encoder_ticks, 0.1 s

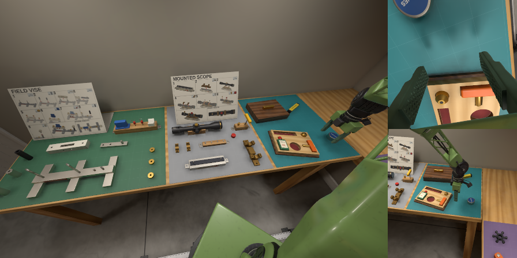R joints 12 37 108 0 35 42, 798 -162 74, 0 0 -100, -82 -57 0, 74. Torso joints 624. Base. Camera 7 235 680, 56 34 -76, 52 -86 0
2189,2470,3274,2050,2451,2531,74,624,0,0,2048

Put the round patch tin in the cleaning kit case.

2204,2502,3200,2043,2489,2459,74,624,0,0,2048
